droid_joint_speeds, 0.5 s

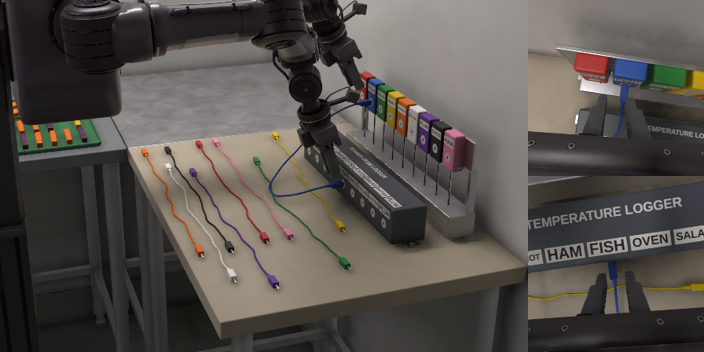R joints 93 2 -119 70 -59 -6 -16, 590 0 71, 31 -3 -95, -7 -100 1, 23. L joints 105 21 -120 68 -55 -1 -37, 712 164 203, 47 3 -88, 6 -100 0, 23. Torso joints 802. Base. Camera -126 -1575 812, 31 86 -40, 94 -33 0

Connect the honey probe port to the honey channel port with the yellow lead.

[0.10, 0.03, 0.18, 0.18, -0.45, -0.12, 0.72, 0.79, 0.07, 0.24, 0.08, 0.34, -0.37, -0.26, 0.67, 0.79, 0.000, 0.000, 0.000, 0.000]
